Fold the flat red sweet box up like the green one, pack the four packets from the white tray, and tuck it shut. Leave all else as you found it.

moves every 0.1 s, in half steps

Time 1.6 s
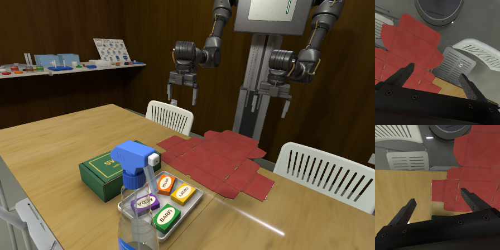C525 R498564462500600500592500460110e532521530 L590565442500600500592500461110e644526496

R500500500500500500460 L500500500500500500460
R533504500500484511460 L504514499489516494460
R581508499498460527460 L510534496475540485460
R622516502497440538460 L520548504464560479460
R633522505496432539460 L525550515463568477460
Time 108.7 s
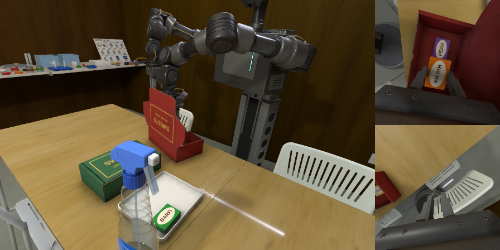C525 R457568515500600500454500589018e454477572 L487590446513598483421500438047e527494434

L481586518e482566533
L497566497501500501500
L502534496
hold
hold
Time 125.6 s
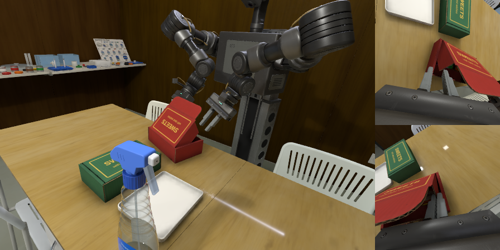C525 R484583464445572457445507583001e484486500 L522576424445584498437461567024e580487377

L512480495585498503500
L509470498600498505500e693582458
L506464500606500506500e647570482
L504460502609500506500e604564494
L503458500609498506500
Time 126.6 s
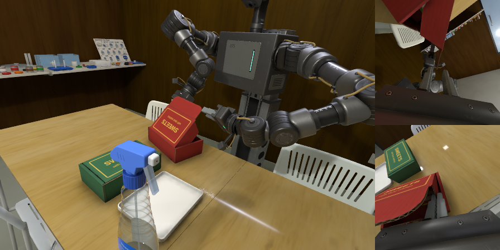C525 R484583464445572458445507583001e484486500 L520560428441503580441430459024e623524369

L451494567
L454500565e445520505
L455500563e440514506
L466500548e453508505
L482500525
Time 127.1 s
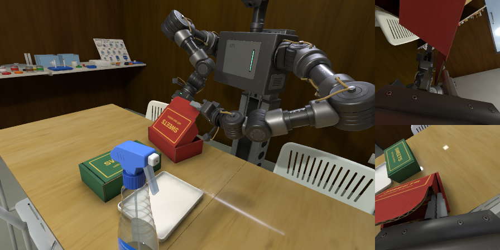C525 R484583464445572457445507583001e484486500 L510560441441500580441432457024e609529370

hold
hold
L500500500
R497502500500502500540 L499500501501500501476
R497502500500502500540
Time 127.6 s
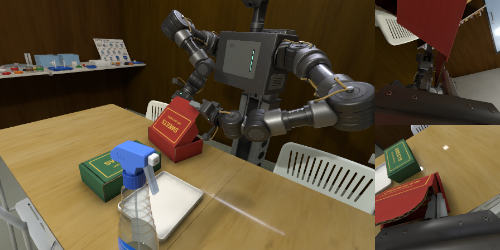C525 R484583464445572458445507583001e484486500 L510560442440500580441432456017e608530371

R499502499500500500540 L499500499500500500500
R499502499501500499540
R500500500500500500540
R499500501500500500540
R500500500500500500538
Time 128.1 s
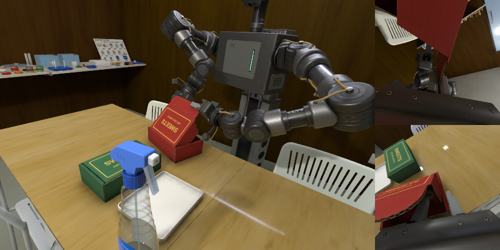C525 R484583464445572458445507583050e484486500 L510560442440499580442432456002e608530371

hold
hold
hold
R498494507500498497500
R494472535503486492500
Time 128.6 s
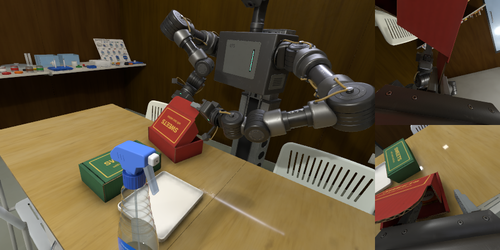C525 R484583464446573457444507583079e484486500 L510560442440499580442432456002e608530371

R485456560505476485500
R468462560502472476500e369466686
R453478541497472470500e364508727
R444486525494472467500 L499502501
R443486520494472467500e422546719
